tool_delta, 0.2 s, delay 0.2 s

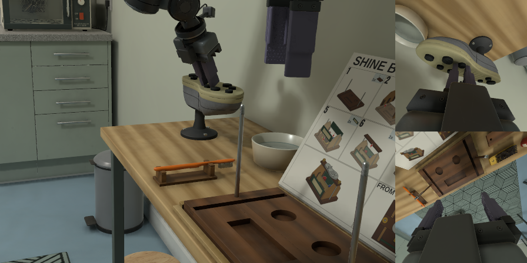R 113 77 590, 0 100 0, 8 0 -100, 94. L 36 199 1121, 34 86 37, -75 0 66, 16. Base. Camera 367, 1 28 96, 100 -4 0

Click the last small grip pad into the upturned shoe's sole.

R500500499 L500500501500501500515 B500500500
